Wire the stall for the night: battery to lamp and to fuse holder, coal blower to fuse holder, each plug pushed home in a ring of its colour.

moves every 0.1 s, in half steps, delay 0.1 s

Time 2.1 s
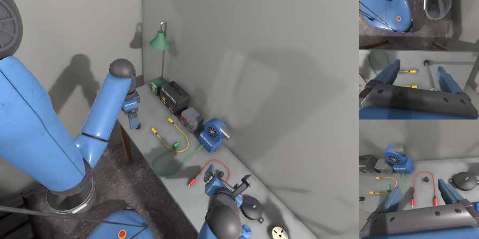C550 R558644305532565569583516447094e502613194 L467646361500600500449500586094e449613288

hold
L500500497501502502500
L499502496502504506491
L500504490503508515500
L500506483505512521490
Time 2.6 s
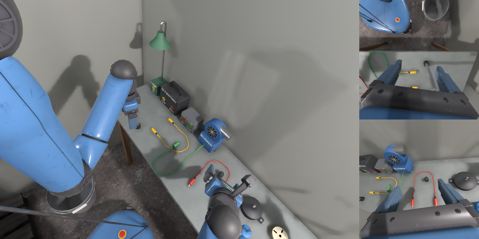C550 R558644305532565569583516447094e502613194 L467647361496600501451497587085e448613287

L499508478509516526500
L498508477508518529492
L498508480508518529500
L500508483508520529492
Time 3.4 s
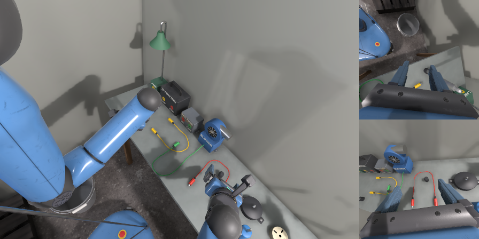C550 R558644305532565569583516447094e502613194 L468650353460589520485472595052e441612281

L512512499504522526500
L517512503504522526488
L519514506503522525500
L523516508502522526500
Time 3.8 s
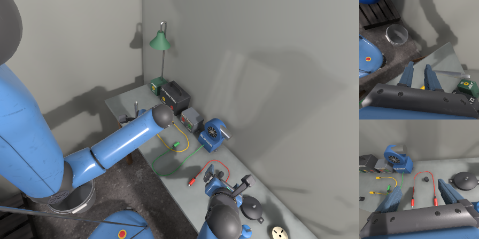C550 R558644305532565569583516447094e502613194 L470653353446578531507468594030e440613283

L527520510499524526500
L533522511498526524500
L537522513496526522500
L542524514496528522500
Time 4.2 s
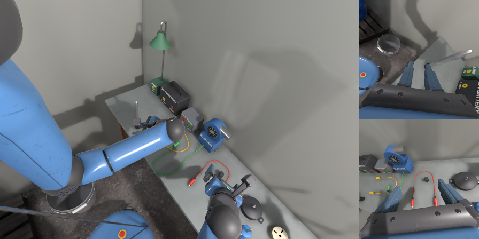C550 R558644305532565569583516447094e502613194 L477658355439567542531472591030e444613288

L546526516495528521500
L549526516494528519500
L552526517491528519500
L553528516488528518500
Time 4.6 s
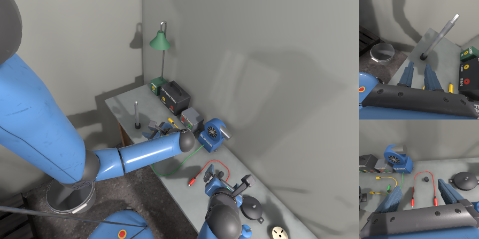C550 R558644305532565569583516447094e502613194 L487663359438559552553482583030e452613292

L553526516490528517500
L551524515492526516500
L540520511492522513500
L527514507494514509500
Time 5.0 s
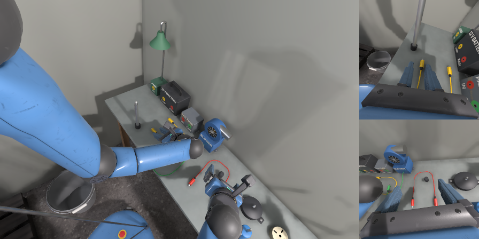C550 R558644305532565569583516447094e502613194 L498669362442555560570496571030e462612296

L514508505496508505500
L504502502
hold
hold
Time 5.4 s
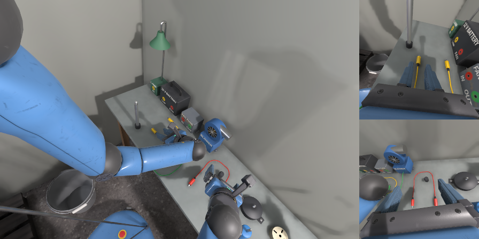C550 R558644305532565569583516447094e502613194 L501671363443554562574500567030e465612298

L498500501500500500497
L490506510500498500500
L481512521
L469520535500498500500
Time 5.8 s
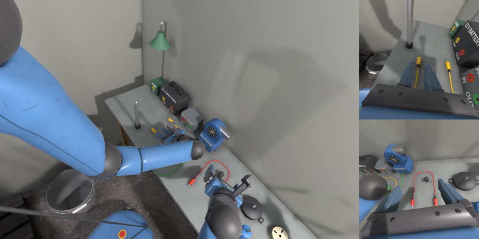C550 R558644305532565569583516447094e502613194 L500672365443554561573500568029e465612298

L461526541502496499500
L469528532
L482528520
L491522509500500500500
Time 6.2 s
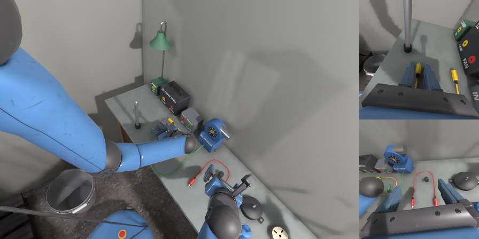C550 R558644305532565569583516447094e502613194 L493677372442554561572500569027e465612300

L497516502
hold
hold
L500500500500500500473
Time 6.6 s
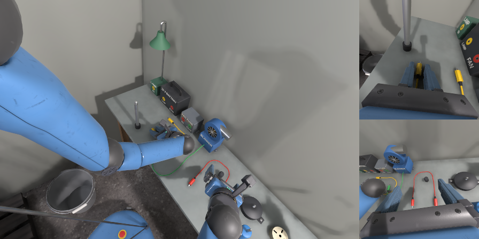C550 R558644305532565569583516447094e502613194 L492680373442554560572500570027e466611301

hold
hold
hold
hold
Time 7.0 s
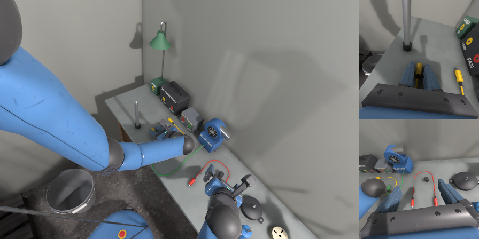C550 R558644305532565569583516447094e502613194 L492680373442554560572500570022e466611301

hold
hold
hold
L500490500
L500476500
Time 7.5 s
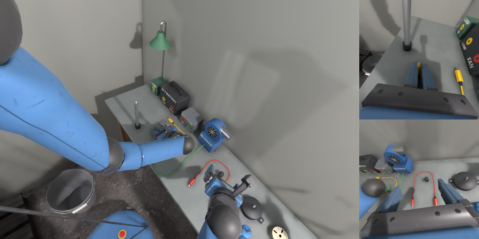C550 R558644305532565569583516447094e502613194 L492680373442554560572500570013e466611301

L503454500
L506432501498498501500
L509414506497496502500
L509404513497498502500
